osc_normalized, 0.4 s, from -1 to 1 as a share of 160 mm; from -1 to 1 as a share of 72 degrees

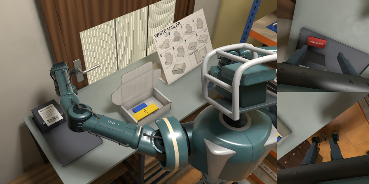R 385 -148 137, 0 20 -98, -1 -98 -20, 35. L 509 544 92, 1 -1 -100, -84 -55 0, 85. Base. Camera -421 446 1059, 67 -18 -72, -25 -97 1

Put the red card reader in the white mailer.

[0.000, 0.000, 0.000, 0.000, 0.000, 0.000, 0.36, 0.089, 0.076, -0.391, -0.001, 0.002, -0.007, -0.55, 0.000, 0.000, 0.000]
